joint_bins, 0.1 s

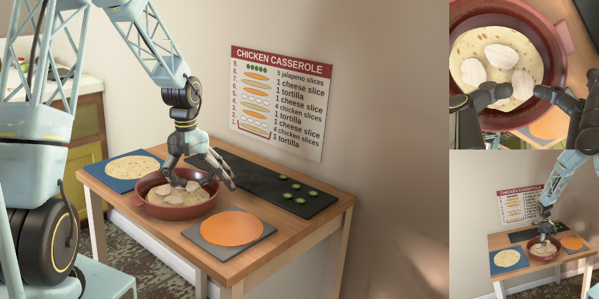R joints -24 26 -19 118 6 35 63, 628 57 915, 5 -8 -100, 48 -87 10, 31, tips 0 -30 158, 30 110 168, 0 25 160, -30 110 168. Torso joints 458. Base. Camera -273 -534 1496, 80 44 -40, 49 -87 2

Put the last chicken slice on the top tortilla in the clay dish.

129 131 129 129 130 125 129 43 128 128 128 128 128 128 128 128 128 128 128 128 128 128 128 128
